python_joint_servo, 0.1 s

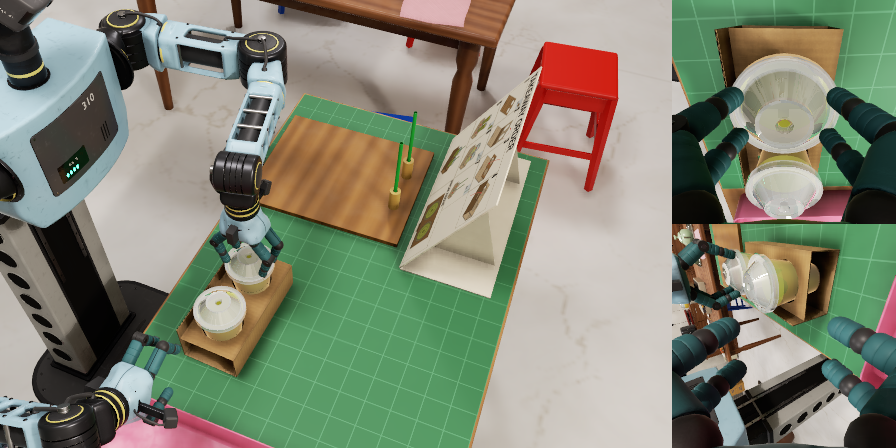R joints 20 54 1 95 -68 101 -70, 433 -284 178, -1 82 -57, 2 -57 -82, 59, tips 19 -38 120, 19 38 120, -19 38 120, -19 -38 120. L joints 90 15 -88 92 -90 92 75, 440 -11 129, 0 0 -100, 100 -3 0, 60, tips 19 39 131, 19 -38 130, -19 -38 130, -19 38 131. Torso joints 650. Base. Camera 853 -655 1125, -23 60 -77, 93 38 2
right.servo_j([0.346, 0.948, 0.017, 1.656, -1.183, 1.764, -1.215])
right.gripper.move(0.059)
right.move_thumb(0.019, -0.038, 0.120)
right.move_index(0.019, 0.038, 0.120)
right.move_middle(-0.019, 0.038, 0.120)
right.move_ring(-0.019, -0.038, 0.120)
left.servo_j([1.567, 0.259, -1.532, 1.598, -1.576, 1.606, 1.307])
left.gripper.move(0.060)
left.move_thumb(0.019, 0.039, 0.131)
left.move_index(0.019, -0.038, 0.130)
left.move_middle(-0.019, -0.038, 0.130)
left.move_ring(-0.019, 0.038, 0.131)
torso.move(0.650)
base.move(0.000, 0.000, 0.000)

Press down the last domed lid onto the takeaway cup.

right.servo_j([0.360, 0.945, 0.008, 1.646, -1.184, 1.768, -1.214])
right.move_index(0.019, 0.038, 0.121)
left.servo_j([1.549, 0.254, -1.548, 1.587, -1.587, 1.590, 1.300])
left.gripper.move(0.061)
left.move_thumb(0.019, 0.038, 0.132)
left.move_index(0.019, -0.040, 0.131)
left.move_middle(-0.019, -0.039, 0.131)
left.move_ring(-0.019, 0.039, 0.132)
torso.move(0.648)
